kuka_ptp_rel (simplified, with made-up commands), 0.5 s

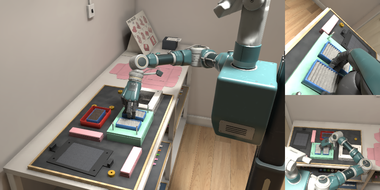R joints 69 51 -74 104 103 -69 -52, 472 -90 87, 3 -3 -100, -15 99 -4, 49, tips 15 14 124, 24 79 126, 6 78 125, -10 42 56, -22 42 51. Torso joints 649. Base. Camera 20 855 743, 35 -81 -48, -91 -41 2

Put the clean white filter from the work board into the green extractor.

PTP_REL {A1 -1.75, A2 -0.63, A3 0.92, A4 -3.90, A5 4.27, A6 -0.77, A7 -3.52}
GRIP(34.9)
